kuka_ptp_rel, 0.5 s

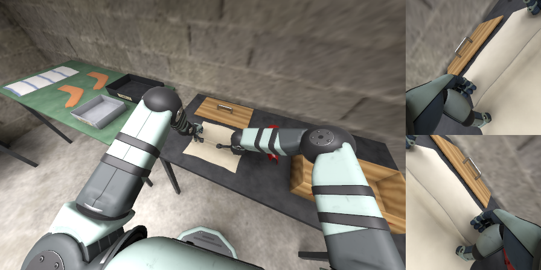R joints 105 1 48 86 54 25 6, 581 -51 15, 9 -3 -100, 98 -17 9, 52, tips 13 8 104, 18 72 105, 3 72 105, -10 73 102. L joints 116 -9 -11 89 -15 15 0, 616 171 15, 8 -1 -100, -98 18 -8, 54, tips 12 -6 104, 18 -72 105, 3 -72 105, -10 -73 102. Torso joints 692. Base. Camera 129 19 622, 63 16 -76, 25 -97 0

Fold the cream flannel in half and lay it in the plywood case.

R: PTP_REL {A1 -1.03, A2 -0.29, A3 -1.41, A4 -6.35, A5 -3.40, A6 -3.11, A7 -4.87}
R: GRIP(38.6)
R: SET_thumb({thumb_x 0.2, thumb_y -0.4, thumb_z 1.0})
L: PTP_REL {A1 -2.77, A2 0.45, A3 0.22, A4 -7.65, A5 0.94, A6 -4.72, A7 1.26}
L: GRIP(48.7)
L: SET_thumb({thumb_x 0.9, thumb_y -1.0, thumb_z 0.1})
